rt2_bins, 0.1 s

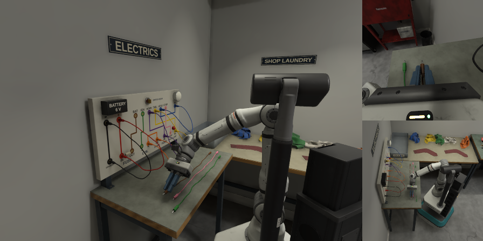R 219 390 50, -42 65 -63, 83 55 1, 10. Base. Camera -420 597 492, 90 -37 -23, -38 -93 0

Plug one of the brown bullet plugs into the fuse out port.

0 128 120 140 128 128 114 254 128 128 128
